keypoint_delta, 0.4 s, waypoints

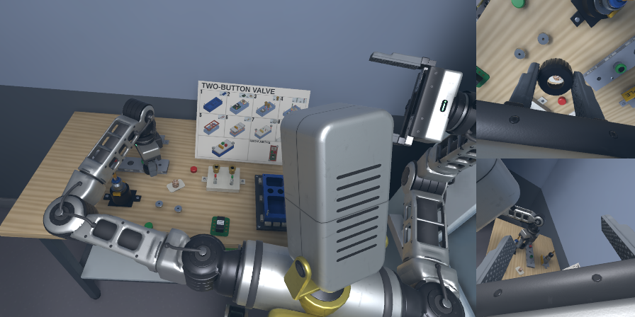R 239 259 409, -96 2 29, 18 -74 65, 110. L -214 682 584, 0 100 -1, -53 1 85, 41. Base. Camera 856, 6 73 68, 100 -8 0

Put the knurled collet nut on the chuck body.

R500500500 L381500500491500478511500524 B500500500
